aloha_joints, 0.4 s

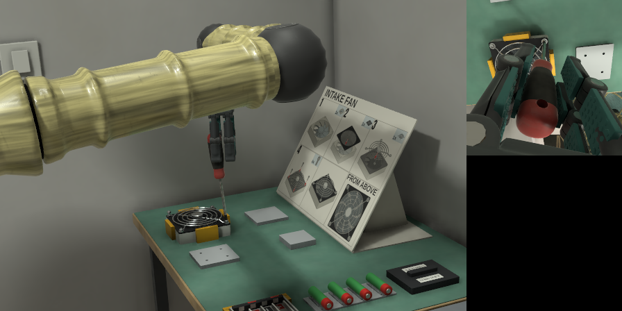R joints 95 15 84 86 -85 -85 -70, 772 124 197, 0 1 -100, -64 -77 -1, 31. Torso joints 673. Base. Camera -109 -1119 631, 57 78 -28, 80 -60 -6
[1.652, 0.258, 1.474, 1.501, -1.480, -1.492, -1.217, 0.28, 0.673, 0.000, 0.000, 0.000]

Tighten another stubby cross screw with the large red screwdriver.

[1.618, 0.264, 1.502, 1.511, -1.521, -1.513, -0.389, 0.00, 0.682, 0.000, 0.000, 0.000]
